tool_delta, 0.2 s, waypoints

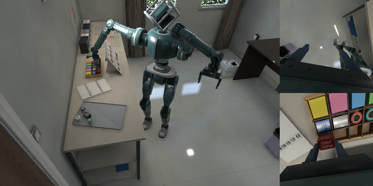R -453 1086 1571, 0 100 0, -18 0 98, 50. L 465 768 920, 0 100 0, -87 0 49, 110. Base. Camera 1984, 0 68 73, 100 0 0

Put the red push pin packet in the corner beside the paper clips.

R499500512500500500490 L500500500
